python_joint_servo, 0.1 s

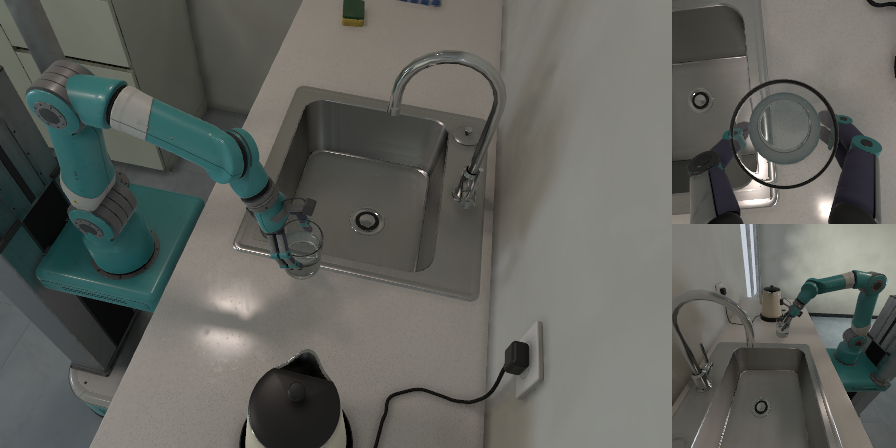R joints 4 2 104 -13 52 76, 474 -25 1021, 49 -3 -87, -6 -100 0, 68, tips 0 -42 122, 10 41 123, -10 41 123. Torso joints 452. Camera 607 -515 1791, -9 58 -81, 98 21 5
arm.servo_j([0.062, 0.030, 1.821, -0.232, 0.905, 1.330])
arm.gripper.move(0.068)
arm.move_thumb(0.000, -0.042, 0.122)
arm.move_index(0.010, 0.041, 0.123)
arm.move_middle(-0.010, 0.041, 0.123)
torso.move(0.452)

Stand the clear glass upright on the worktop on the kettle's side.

arm.servo_j([0.186, -0.004, 1.871, -0.236, 0.893, 1.343])
arm.gripper.move(0.053)
arm.move_thumb(0.000, -0.009, 0.115)
arm.move_index(0.010, 0.013, 0.118)
arm.move_middle(-0.010, 0.013, 0.118)
